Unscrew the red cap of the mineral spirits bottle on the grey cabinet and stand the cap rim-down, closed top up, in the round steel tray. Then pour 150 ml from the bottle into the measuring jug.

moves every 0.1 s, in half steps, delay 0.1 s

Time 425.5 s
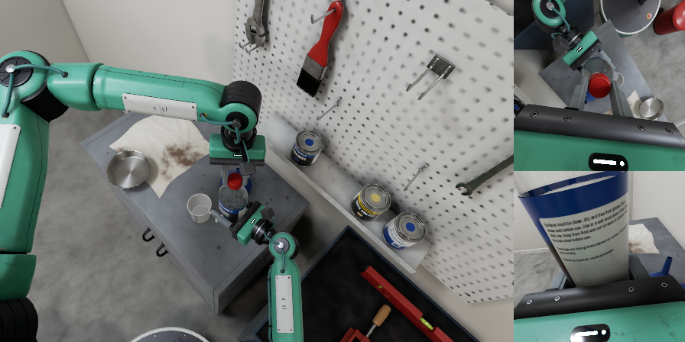C562 R499722339423518561562500578065e542723213 L507674333500598478400500498033e412625350

L501498496499398497500
L501498496499398497500e472488495
L501500496501398498500
L501500496501400498500
L503500497499398497500e498482495
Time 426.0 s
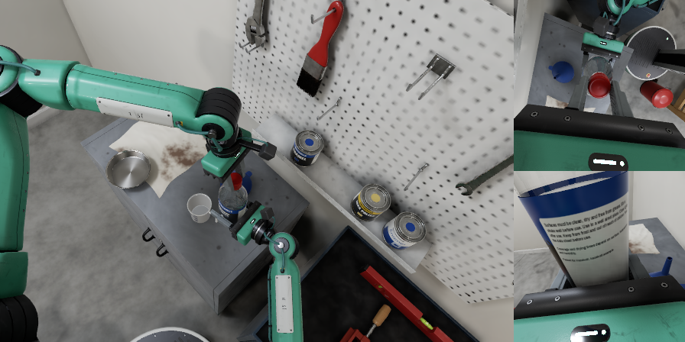C562 R499722339423518561562500578065e542723213 L507674333519598490453500412033e404621348

R499492496500500500500 L503500499499398497500
L501500498500398500500
L501502498500400500500e523474495
L499502497501400498500
L499502497501398498500
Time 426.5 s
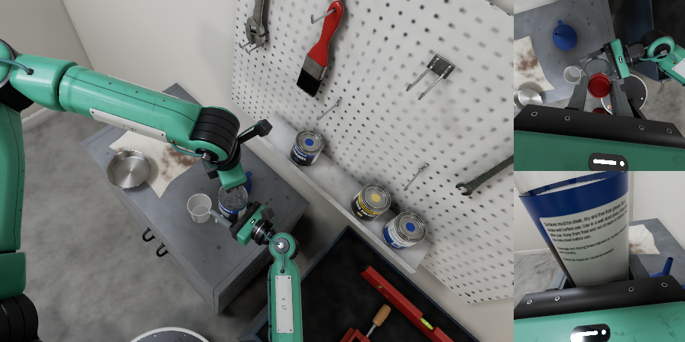C562 R499722339423517561562500579065e541723213 L507674334520598508536500407033e405614347

L499502497500398500500e542474493
L499502497500398500500
L499504497500398500500
L499504497500398500500e548480491
L497504497500400500500
